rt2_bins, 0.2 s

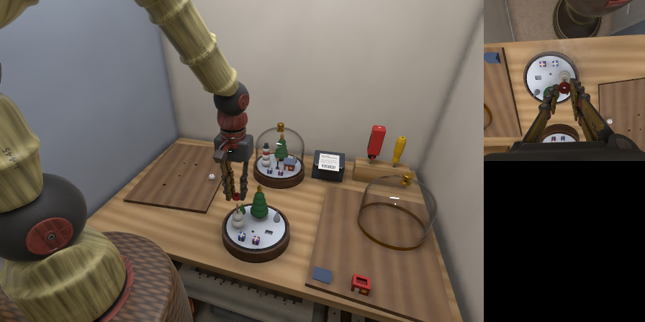R 406 -187 178, -1 0 -100, 8 100 0, 25. Base. Camera -164 -379 668, 81 24 -54, 27 -96 -3

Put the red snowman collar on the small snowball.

0 128 129 120 128 128 128 225 128 128 128
